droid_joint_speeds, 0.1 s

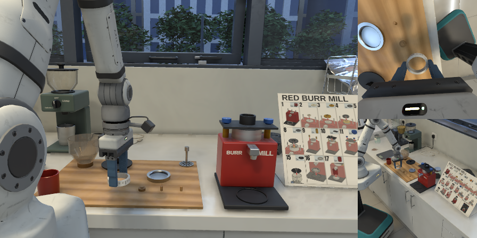R joints -59 26 130 0 24 93, 263 341 862, 1 0 -100, -55 -83 -1, 56. Torso joints 496. Base. Camera 154 -308 1158, 39 90 -21, 92 -39 2

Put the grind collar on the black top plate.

[0.44, -0.13, -0.30, 0.04, 0.42, -0.79, 0.58, 0.000, 0.000, 0.000, 0.00]
